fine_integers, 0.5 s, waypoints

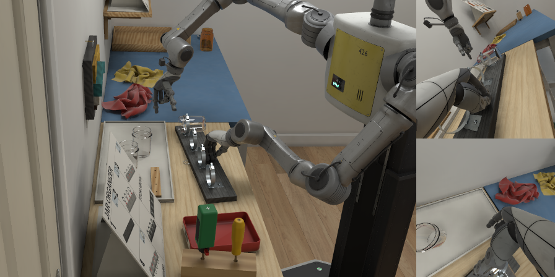R 516 -550 132, 8 46 -88, 27 -87 -42, 62, tips 10 -2 134, 16 105 135, 7 47 80, -11 43 71. L 416 -306 33, 9 -25 -96, -31 91 -27, 0, tips 19 -55 131, 24 -62 136, 6 -48 131, -11 -55 131. Camera 1207 1177 968, -41 -79 -46, -90 43 6
51612,-54970,13188,-26503,-3357,-1996,6226,990,-243,13397,1624,10467,13543,657,4739,7977,-1074,4327,7122,41589,-30621,3262,-5048,30272,-4094,0,1946,-5474,13144,2414,-6223,13638,561,-4767,13141,-1141,-5509,13119

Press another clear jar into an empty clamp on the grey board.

54546,-54023,13655,-25231,-5729,-6678,6275,1006,-248,13396,1652,10426,13538,659,4740,7988,-1073,4322,7159,41710,-30556,2760,-5083,30267,-3971,15,2116,-7538,12027,2145,-4227,12800,560,-4672,13112,-1141,-5505,13120
